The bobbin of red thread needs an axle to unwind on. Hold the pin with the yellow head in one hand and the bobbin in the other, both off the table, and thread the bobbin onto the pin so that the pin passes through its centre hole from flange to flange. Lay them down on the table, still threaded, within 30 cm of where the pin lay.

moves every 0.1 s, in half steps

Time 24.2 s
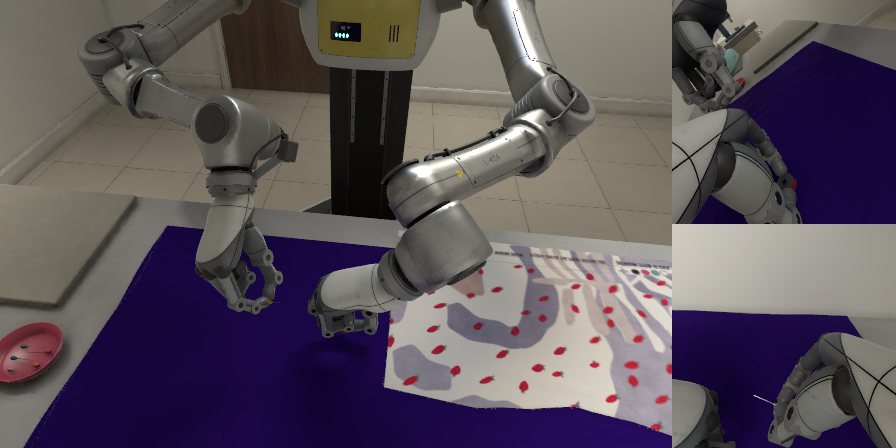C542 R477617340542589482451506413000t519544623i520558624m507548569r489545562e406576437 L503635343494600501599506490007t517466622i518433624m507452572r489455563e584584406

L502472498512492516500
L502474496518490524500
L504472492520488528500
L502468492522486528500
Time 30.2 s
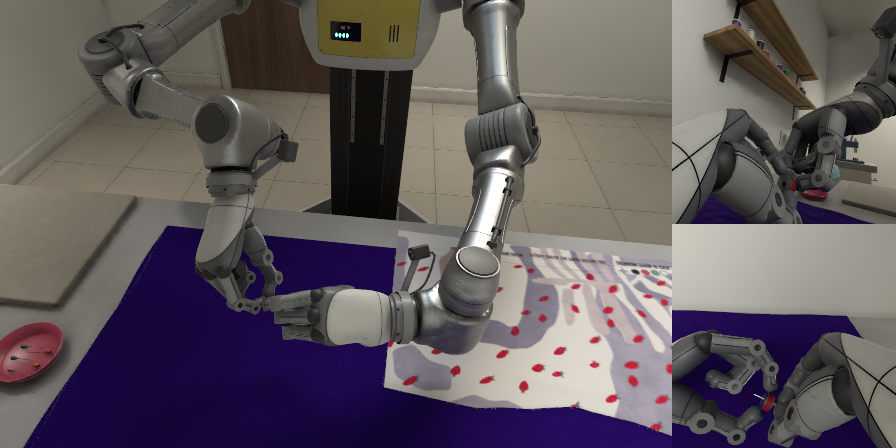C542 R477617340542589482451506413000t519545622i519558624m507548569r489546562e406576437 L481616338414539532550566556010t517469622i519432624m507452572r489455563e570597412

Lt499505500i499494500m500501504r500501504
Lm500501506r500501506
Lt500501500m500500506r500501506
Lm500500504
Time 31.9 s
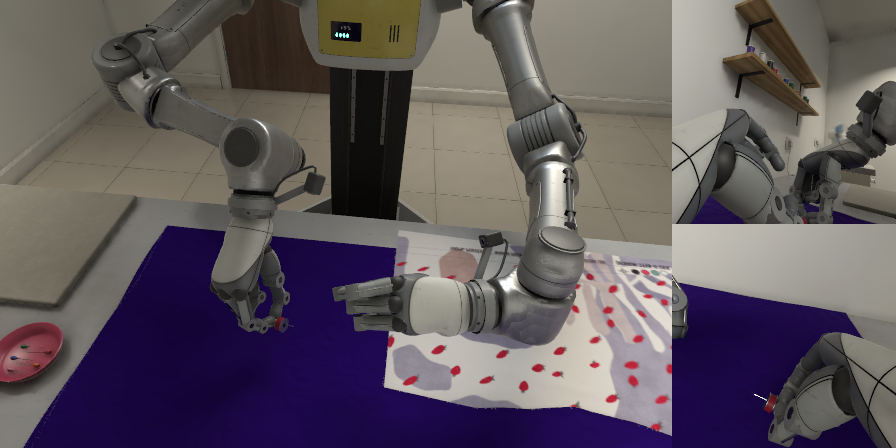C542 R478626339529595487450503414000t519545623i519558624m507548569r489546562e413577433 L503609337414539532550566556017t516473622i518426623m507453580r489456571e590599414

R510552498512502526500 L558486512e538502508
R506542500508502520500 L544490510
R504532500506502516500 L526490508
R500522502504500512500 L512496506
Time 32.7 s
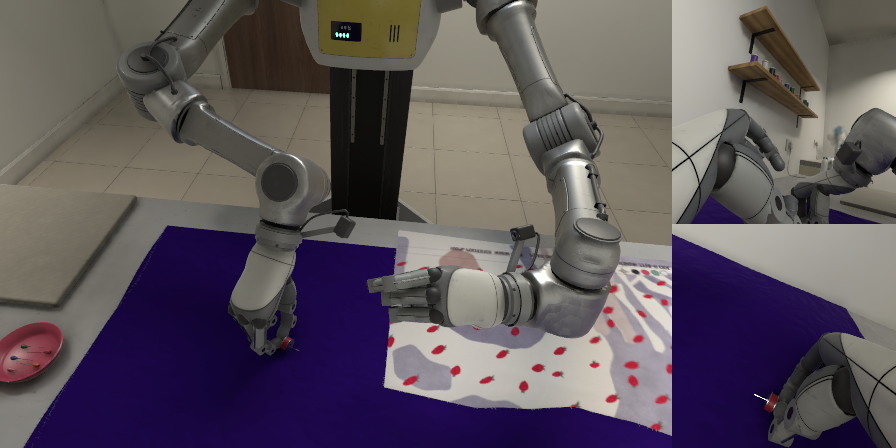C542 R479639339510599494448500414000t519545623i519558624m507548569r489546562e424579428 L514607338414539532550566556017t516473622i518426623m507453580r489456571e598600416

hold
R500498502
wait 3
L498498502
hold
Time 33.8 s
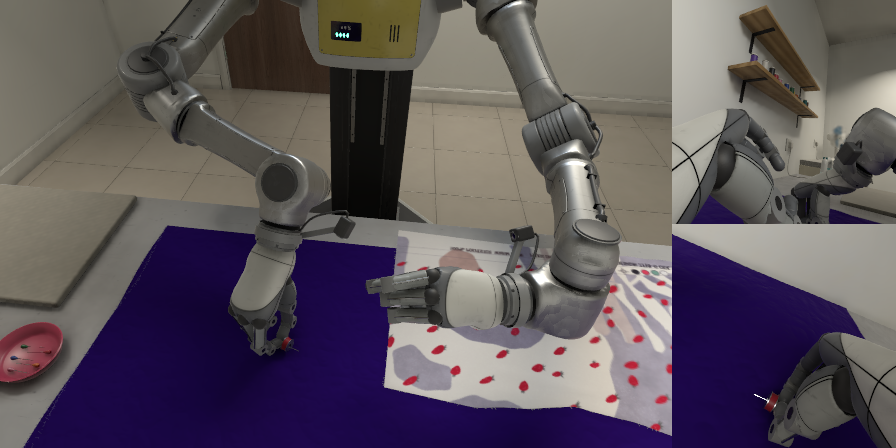C542 R479639339510599494448500415000t519545623i519558624m507548569r489546562e424579428 L513607338414539532550566556017t516473622i518426623m507453580r489456571e597600416

Rt501503499i501498499
Rt500499500i500499500
Ri500501500
Rt500499500
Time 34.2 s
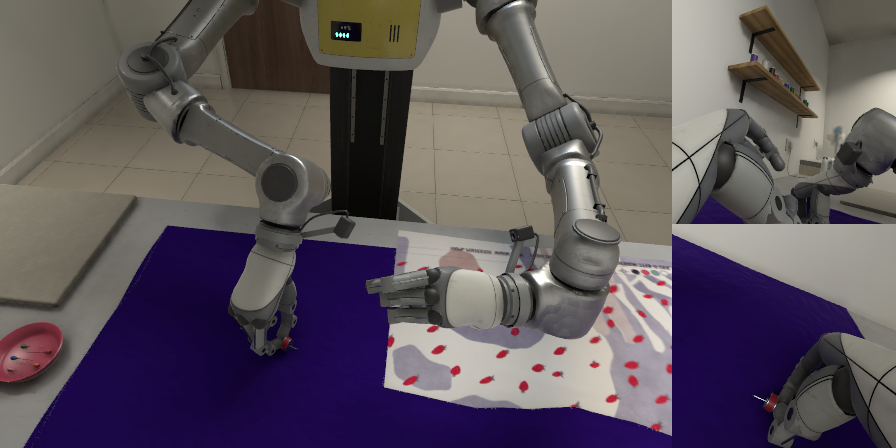C542 R479639339510599494448500415000t518544623i519559624m507548569r489546562e424579428 L513607338414539532550566556017t516473622i518426623m507453580r489456571e597600416

Rt500499500i500502500
hold
Rt499495500i499505500m500501503r500498504
Rt499492499i499508499m500500506r500499506
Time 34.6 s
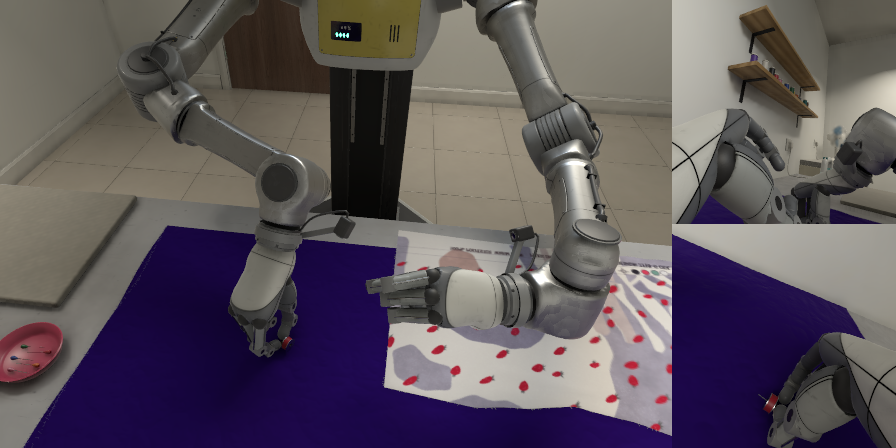C542 R479639339510599494448500415000t518540623i519563624m507549571r489545564e424579428 L513607338414539532550566556017t516473622i518426623m507453580r489456571e597600416

Rt498489499i498510499m500499505r500499506
Rt498489500i498510500m500500503r500499505
Rt499491500i499507500m500500502
Rm500499505r500499502
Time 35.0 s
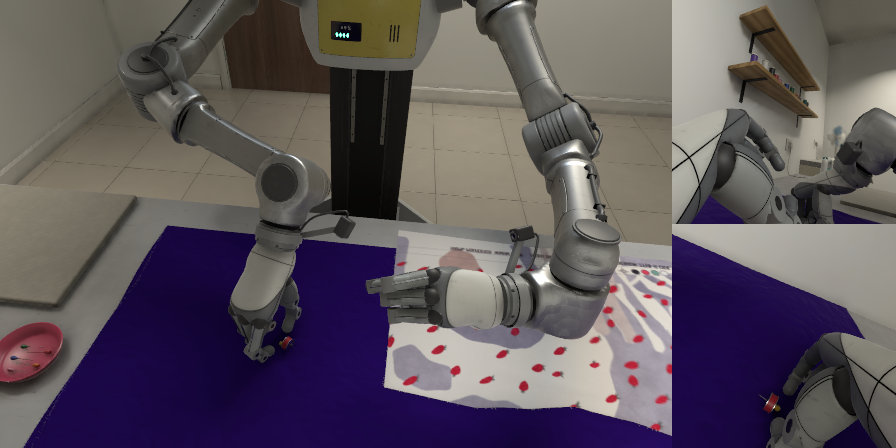C542 R479639339510599494448500415018t516528622i517575623m507548576r489544570e424579428 L513607338414539532550566556017t516473622i518426623m507453580r489456571e597600416

hold
hold
hold
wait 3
R496496504
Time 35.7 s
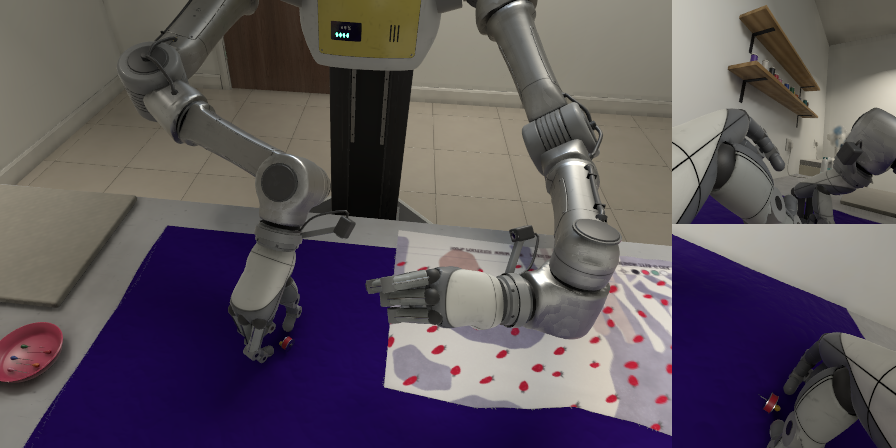C542 R479639339510599494448500415019t516526622i517575623m507547580r489543571e424579428 L513607338414539532550566556017t516473622i518426623m507453580r489456571e597600416

R492490506
R488482506e490486500
R486476508
R482464510
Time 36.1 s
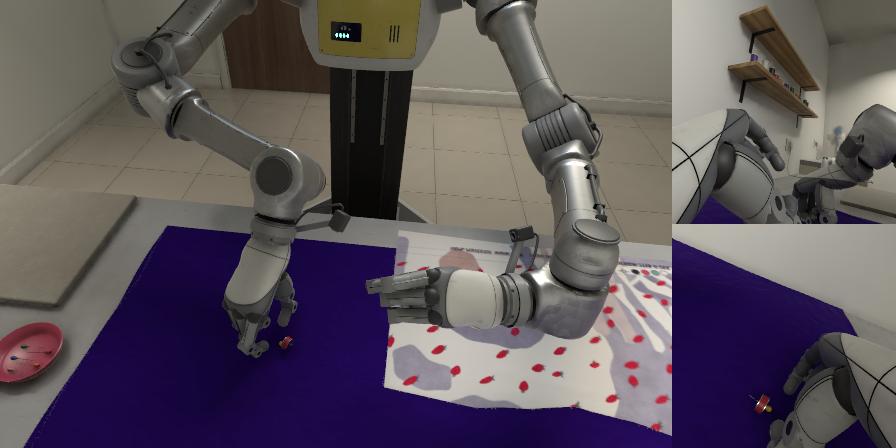C542 R477636340510599494448500415019t516526622i517575623m507547580r489543571e421576428 L513607338414539532550566556017t516473622i518426623m507453580r489456571e597600416

R476450512
R470436514
R466430518
R466428518e466456510
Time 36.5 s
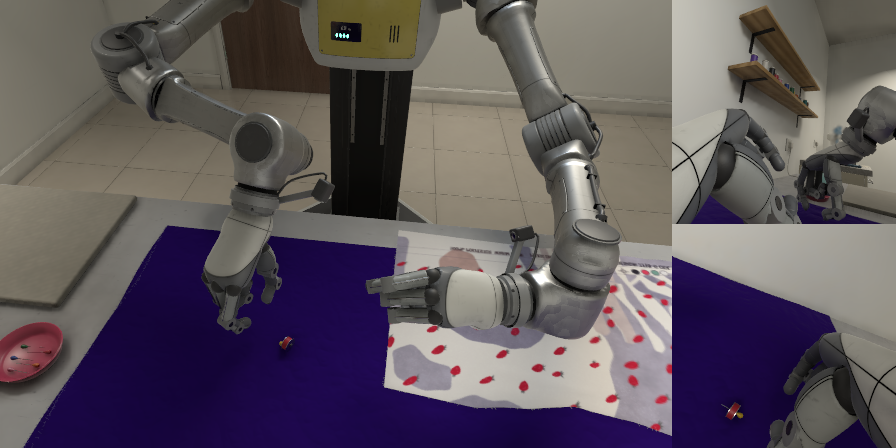C542 R471624342510599494448500415019t516526622i517575623m507547580r489543571e414571430 L513607338414539532550566556017t516473622i518426623m507453580r489456571e597600416

R470434514
R476444512
R482458510
R488472506
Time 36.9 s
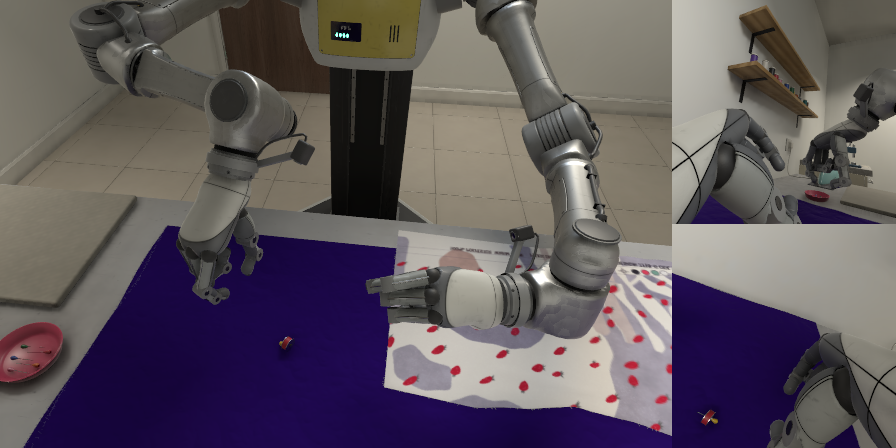C542 R466613345510599494448500415019t516526622i517575623m507547580r489543571e409564432 L513607338414539532550566556017t516473622i518426623m507453580r489456571e597600416

hold
hold
hold
hold
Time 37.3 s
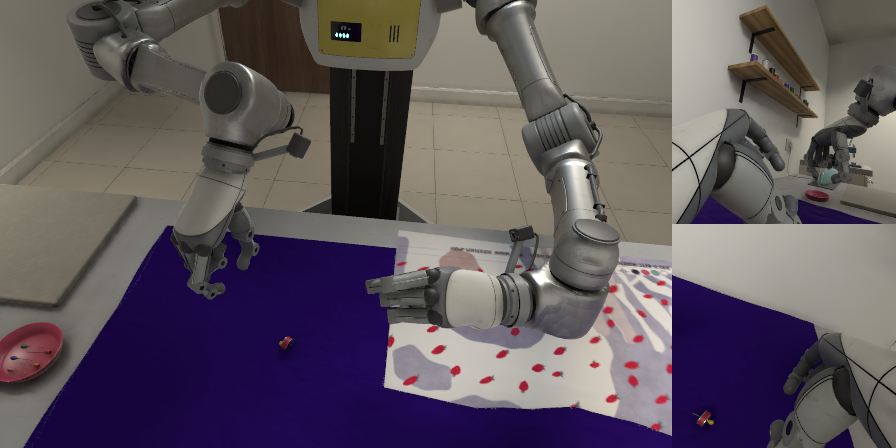C542 R465611345510599494448500415019t516526622i517575623m507547580r489543571e408563432 L513607338414539532550566556017t516473622i518426623m507453580r489456571e597600416

hold
hold
hold
hold
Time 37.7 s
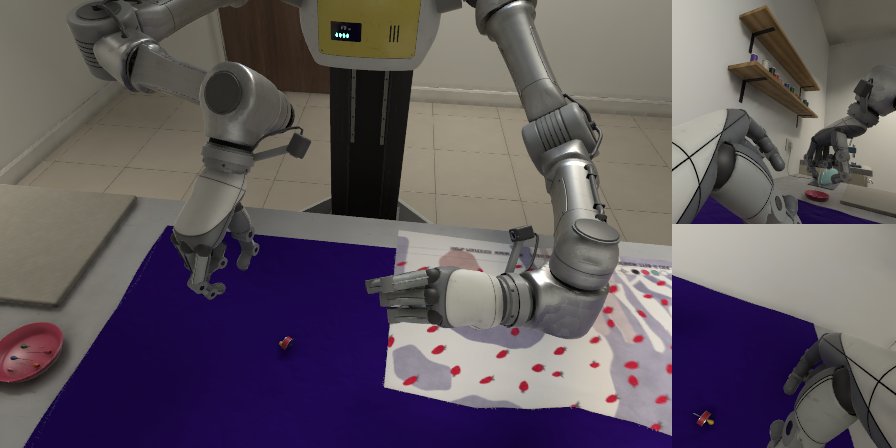C542 R465611345510599494448500415019t516526622i517575623m507547580r489543571e408563432 L513607338414539532550566556017t516473622i518426623m507453580r489456571e597600416

hold
hold
hold
hold
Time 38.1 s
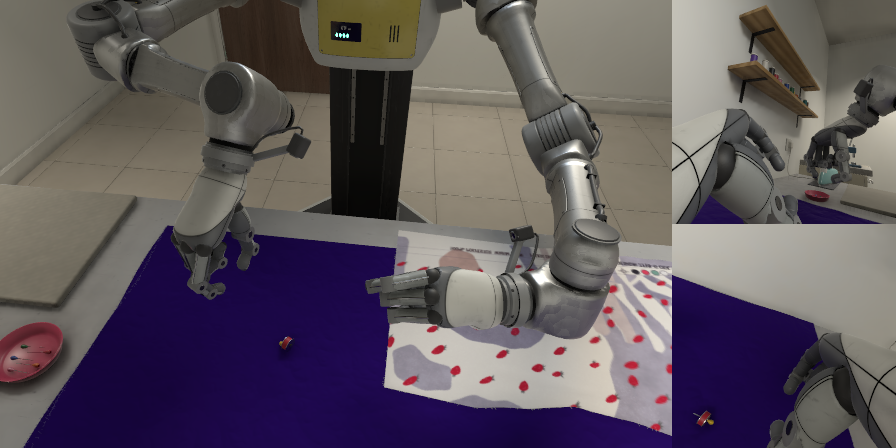C542 R465611345510599494448500415019t516526622i517575623m507547580r489543571e408563432 L513607338414539532550566556017t516473622i518426623m507453580r489456571e597600416

done
